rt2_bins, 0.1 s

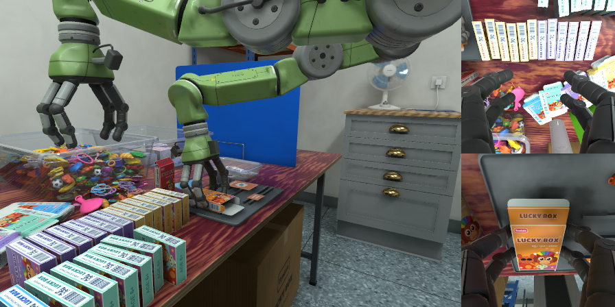R 482 103 29, -22 -1 -97, 0 -100 1, 59, tips 18 -37 147, 18 38 146, -18 37 147, -18 -38 147. L 561 344 199, 0 0 -100, -1 100 0, 67, tips 19 41 147, 18 -41 147, -18 -41 147, -18 41 146. Base. Camera 98 622 269, 52 -83 -20, -85 -53 1

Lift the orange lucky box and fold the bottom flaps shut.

0 129 128 135 128 128 128 166 128 128 128 128 128 128 128 128 128 128 128 128 128 125 127 128 128 128 118 128 128 128 128 128 128 128 128 128 128 128 128 128 128 128
